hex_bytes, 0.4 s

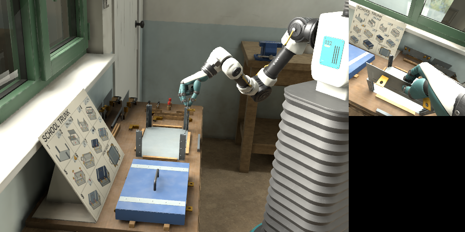R 79 559 1497, -9 94 -32, -99 -7 7, 0, tips 15 41 124, 24 53 125, 6 53 125, -9 38 60, -20 38 54. Base. Camera 765, 2 38 92, 100 -4 0

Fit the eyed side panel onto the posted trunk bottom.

7DA7F784A800800800FFF800800800800800800800800800800800800800800800800800800
